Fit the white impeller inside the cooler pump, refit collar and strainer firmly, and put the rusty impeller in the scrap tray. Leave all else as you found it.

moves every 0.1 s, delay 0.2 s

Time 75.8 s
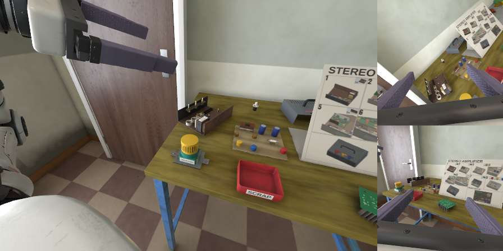C534 R624543218481510598597516517128e583587138 L484509330574532559549533419128e394546312 E537535

hold
R500498500 L500498500
R500493500e500493500 L500493500e500493500
R500485500e500485500 L500486500e501486501
R500479500e500480500 L500479500e500479500
R500475500e502477500 L500475500e497473497
R500476500e502477500 L500475500e497474498
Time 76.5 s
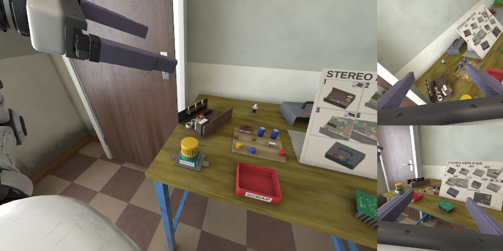C534 R624543218481510598597516517128e583588138 L484508330574532559549533420128e394547312 E537535

R500477500e501478500 L500478500e499477499
R500479500e500479500 L500479500e500480500
R500480500e499480500 L500480500e501481501
R500480500e500480500 L500480500e500480500
R500481500e500480500 L500481500e500481500
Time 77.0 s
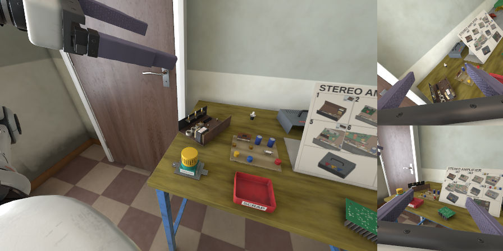C534 R624542218481510598597516517128e584588138 L484507330574532559549533419128e393545311 E537535

R500481500e499480500 L500481500e501481501
R500480500e499480500 L500480500e501480501
R500480500e500480500 L500480500e501480501
R500483500e499482500 L500483500e502484502
R500490500e497487501 L500490500e504492503
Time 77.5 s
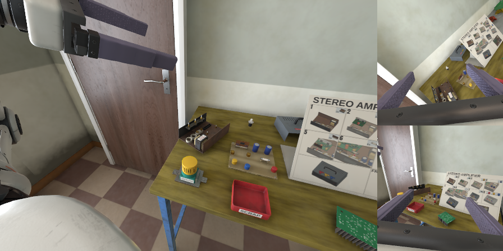C534 R624542218481510598597516517128e583588138 L484507330574532559549533420128e393545312 E537535

Le502498501
hold
hold
hold
hold
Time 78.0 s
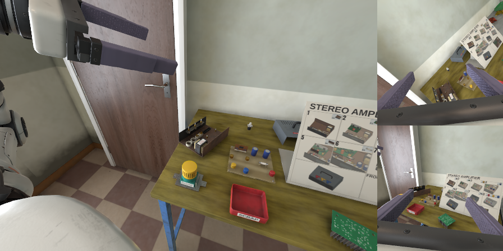C534 R624544218481510598597516517128e582588138 L484509330574532559549533419128e394547312 E537535

B500500502
B502500509
B504500521
B506500534
R500500501 L499500500 B507500546
R500500501 B509501555
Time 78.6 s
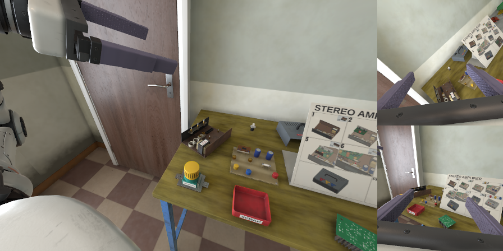C534 R624544218481510598597516517128e583588138 L484509330574532559549533420128e394546312 E537535

B510501563
B511501569
R500499501 L499500500 B512501573
B513501575
L500500501 B513500575
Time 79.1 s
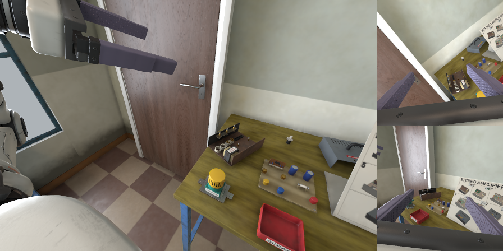C535 R624544218481510598597516517128e583588138 L484509330574532559549533419128e394547312 E537535

B512500572
B511501567
B510501561
B508501553
R500500499 B507500542
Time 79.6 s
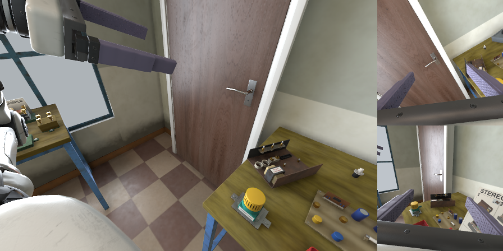C534 R624543218481510598597516517128e583587138 L484509330574532559549533419128e394547312 E537535

B505500531
L501500500 B503500519
R500500499 L501500500
R500500498
hold
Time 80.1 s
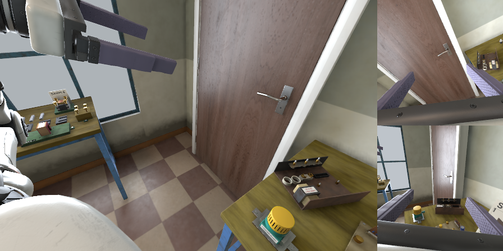C535 R624543218481510598597516517128e583587138 L484509330574532559549533419128e394547312 E537535

L501500500
hold
hold
hold
E490502
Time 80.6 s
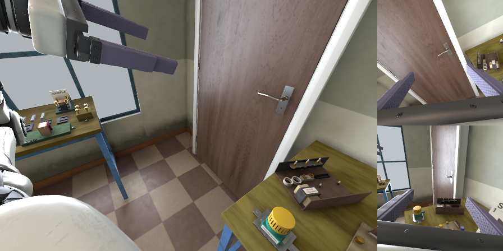C534 R624543218481510598597516517128e583588138 L485509330574532559549533419128e394546312 E537535

E466506
E433511
E401516
E380520
E374521
E384520
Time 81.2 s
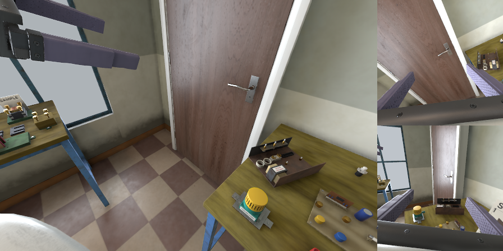C537 R622543247459510591591516539128e601587161 L460508325558532574567533433128e376545285 E524537

E409516
E444510
hold
hold
hold
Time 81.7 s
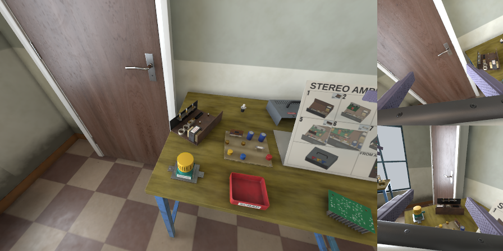C542 R591540311416510554555516582128e620584227 L413505289509532594592533480128e363543211 E491543

hold
hold
hold
R483510501499499496462
R465521502498497492500
R453528502497496490500
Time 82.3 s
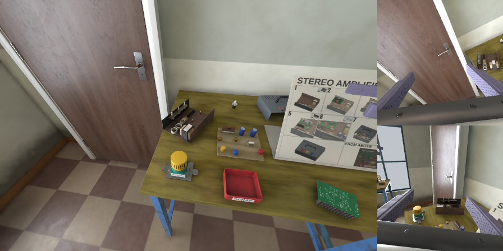C543 R587540315415510551552515584128e619584231 L411505286506532594593533483128e364543206 E489543

R447532502496496489500
R445533502497495488500
R445533502497495487500
R445534502497495487500
R445534502497495488500
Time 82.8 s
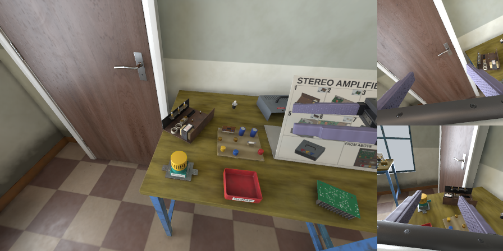C543 R559557316415531543548510587090e619585230 L411505286506532594593533483128e364543206 E489543

R446532502497495488500
R448530502498495488500e521461534
R457526501498495490500e518458537
R466522501498496492500e507471537
R471520502499497493500e492497536
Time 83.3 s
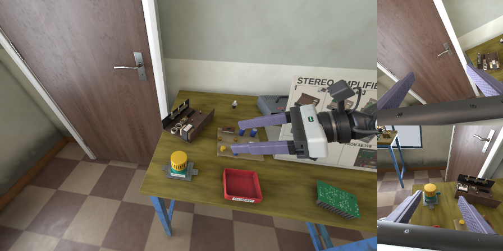C543 R530574317421552532540504591090e627572241 L411505286505532594593533483128e364543206 E489543

R468521503499497492500e475524540
R460525503498496491500e461535547
R458527502499496490500e457530545
R471530501500497493500
R485529500500498496500
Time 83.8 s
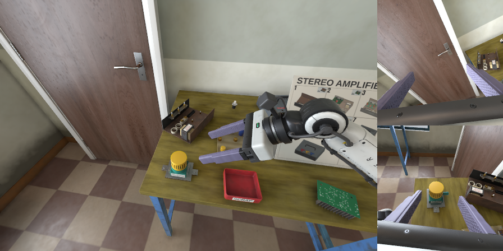C543 R510587318428565525534501594090e619574263 L411505286505533594593533483128e364543206 E489543

R495518500
R499506500
hold
hold
hold
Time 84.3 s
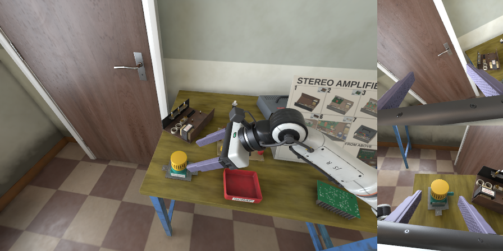C543 R504597318431569523531499595090e610581269 L411505286506532594593533483128e364543206 E489543

R499501501
R492507503
R485515505
R480519506
R479520506
R479520506
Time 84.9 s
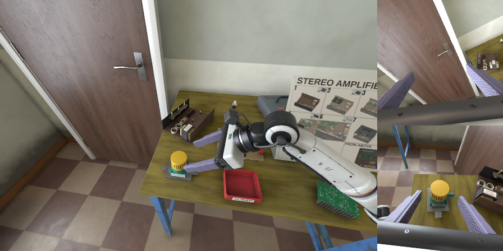C543 R501600320431569523531500595090e607583270 L411505286506532594593533483128e364543206 E489543

R480520506
R484516505
R489510503
R495505502
hold
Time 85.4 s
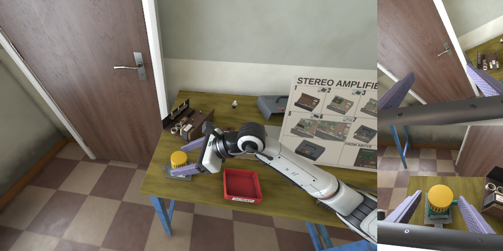C543 R490611323431569523531500595090e598590272 L411505286506532594593533483128e364543206 E489543

hold
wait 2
R501499500
R501498499500500500460
R501499499500500500460
R500500500500500500460
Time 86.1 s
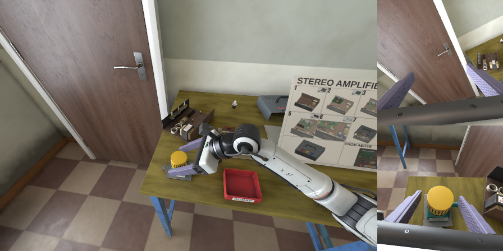C543 R489612323431569523531499595090e596591272 L411505286506532594593533483128e364543206 E489543

R500500500500500500460
R500500500500500500460
R500500500500500500490
R500500500500500500490
R500500500500500500490
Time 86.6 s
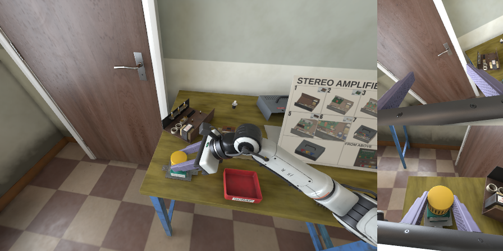C543 R489612323431569523531499595055e597590272 L411505286506532594593533483128e364543206 E489543

hold
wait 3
R500494500
R500486500
R501473500
R503467503499501500500
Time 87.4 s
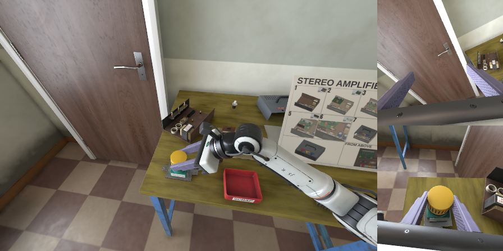C543 R489610323431569523532499595055e597590272 L411505286506532594593533483128e364543206 E489543

R519478513499503500500
R536496523500505500500
R544508528500507501500
R544514528500507500500
R536526523500506499500
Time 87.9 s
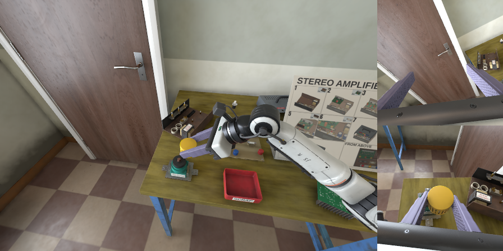C543 R499601330433569527537500593055e601585276 L411505286506532594593533483128e364543206 E489543

R526537517500505500500
R514540510501503500500
R505536503
R500526500
R500515500500500500527
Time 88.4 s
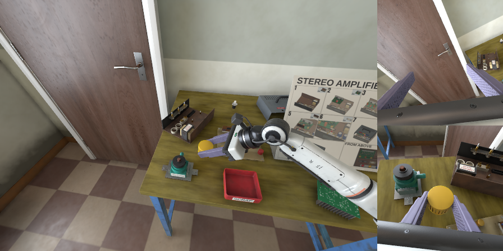C543 R514617339435569532544500590055e610584266 L411505286506532594593533483128e364543206 E489543

R500507499
hold
hold
hold
hold
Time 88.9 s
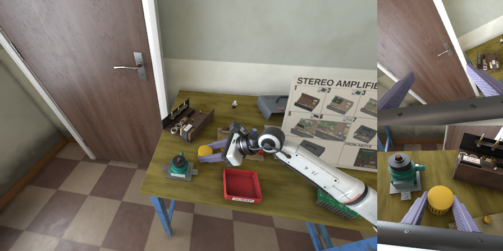C543 R514623339435569532544500590061e610586263 L411505286506532594593533483128e364543206 E489543

hold
hold
R500483500
R499466500498502500486
R495462497489510500500
R491467494479520500500e480501526
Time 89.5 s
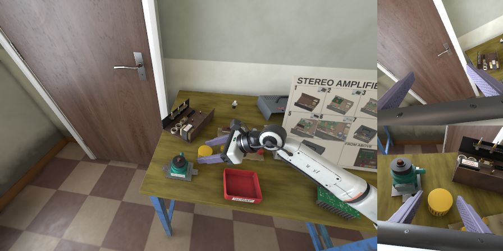C543 R514618339435569532545500589082e610585264 L411505286506532594593533483128e364543206 E489543

R487479492472528500500
R486490490469534499500
R485494489470537499500
R485495489472538498500
R486495489473540497500e459496527
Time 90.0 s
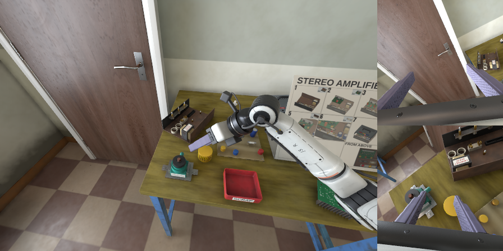C543 R508605335449582526579533551068e598585278 L411505286506532594593533483128e364543206 E489543

R486494489475541496500e470480532
R485494489478542494500e480466535
R486494489479543493500e481459534
R486493489482544493500e480457530
R486493489484545492500e478456526
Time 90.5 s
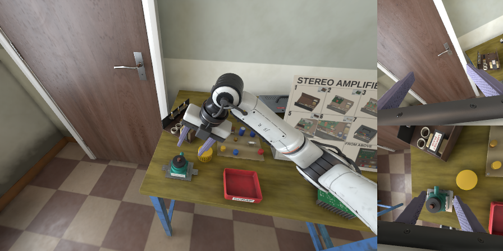C543 R500602329473595515588531465068e580578294 L411505286506532594593533483128e364543206 E489543

R486493489487546491500e476455522
R487494489489544491500e474454518
R490501492493534492500e480469510
R494508495496522495500e487485504
R497508497498510498500e493493502
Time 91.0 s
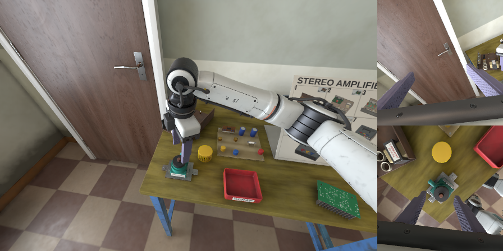C543 R492599323496600502534503406068e567553308 L411505286506532594593533483128e364543206 E489543

hold
R500500500500500500500
hold
R500501500500501500500
R500510500500503500500
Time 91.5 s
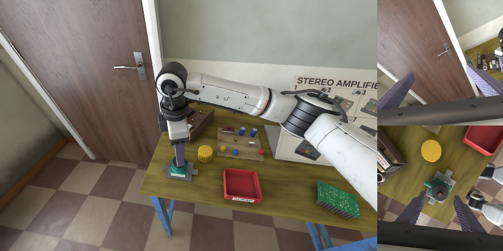C543 R491602322501600500521500402068e563549309 L411505286506532594593533483128e364543206 E489543

R500518500500504501500
R500520500500504501500
R500518500500504500500
R500514500
R500509500
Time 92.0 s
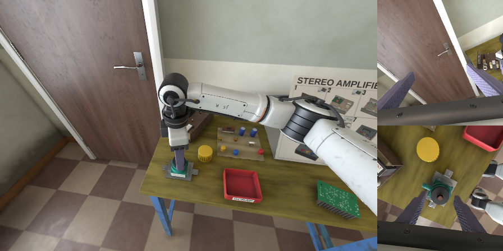C543 R491609322500600500515500401068e564552309 L411505286506532594593533483128e364543206 E489543

R500504500
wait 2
R500500500500500500460
R500500500500500500460
R500500500500500500460
hold
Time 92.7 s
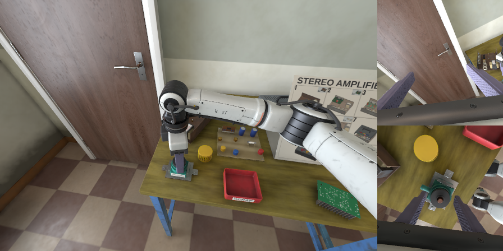C543 R491612322500600500514500401068e564554308 L411505286506532594593533483128e364543206 E489543

R500500500500500500460
R500500500500500500490
R500500500500500500490
R500500500500500500490
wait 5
R500500500500477500500
R500500500500454500500
R500500500500446500500
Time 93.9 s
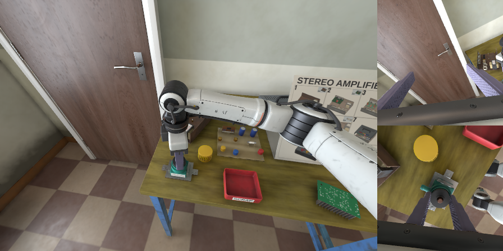C543 R491612322500600500513500401044e564554308 L411505286506532594593533483128e364543206 E489543

R500500500500446500500
R500500500500446500500
R500500500500445500500
R500500500500445500500
R500500500500446500500
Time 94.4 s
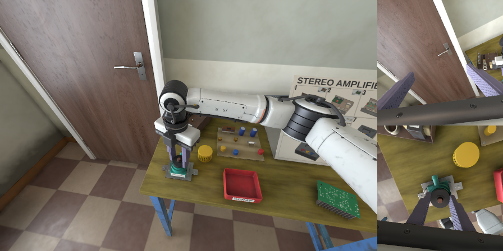C543 R491612322500600500589500454044e565551309 L411505286506532594593533483128e364543206 E489543

R500500500500446500500
R500500500500446500500
R501500500500446500500
R501500500500446500500
R501500500500446500500
